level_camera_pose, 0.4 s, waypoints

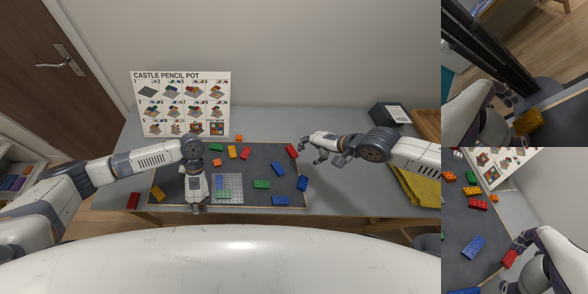R 330 555 313, 0 100 0, -51 0 86, 54, tips 15 12 124, 23 82 125, 6 81 125, -10 40 66, -21 39 60. L -94 631 172, 0 100 0, -8 0 100, 55, tips 15 -11 124, 23 -82 125, 6 -82 125, -10 -40 66, -21 -39 60. Base. Head -1 58. Camera 696, 0 85 53, 100 0 0
R583639328500600500449500586054t500500500i500500500m500500500r500500500l500500500 L477658293500600500492500600055t500500500i500500500m500500500r500500500l500500500 B500500500 E500500

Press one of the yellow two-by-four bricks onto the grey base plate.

Rm500501500 L477663293499600499489501599044t500494500i501505500m500505500r500500499
